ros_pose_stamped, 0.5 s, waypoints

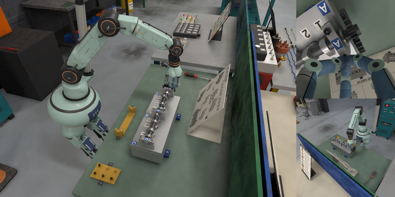R 522 174 197, 0 -1 -100, 85 53 0, 0, tips 0 -5 143, 6 3 144, -5 3 145. Base. Camera 714 -770 945, -26 70 -66, 94 33 -2
pose: {position: {x: 0.5219, y: 0.1738, z: 0.1971}, orientation: {x: 0.486, y: 0.874, z: -0.001, w: 0.003}}
gripper: {position: 0.0000}
thumb: {thumb_x: 0.0000, thumb_y: -0.0053, thumb_z: 0.1435}
index: {index_x: 0.0062, index_y: 0.0027, index_z: 0.1442}
middle: {middle_x: -0.0052, middle_y: 0.0032, middle_z: 0.1453}
base: {forward: 0.0000, left: 0.0000, turn_left: 0.000}

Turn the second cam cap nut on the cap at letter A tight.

pose: {position: {x: 0.5211, y: 0.1732, z: 0.1940}, orientation: {x: 0.888, y: 0.459, z: 0.001, w: 0.002}}
gripper: {position: 0.0345}
thumb: {thumb_x: 0.0000, thumb_y: 0.0161, thumb_z: 0.1288}
index: {index_x: -0.0242, index_y: -0.0142, index_z: 0.1175}
middle: {middle_x: 0.0268, middle_y: -0.0158, middle_z: 0.1162}
base: {forward: 0.0003, left: -0.0003, turn_left: 0.000}
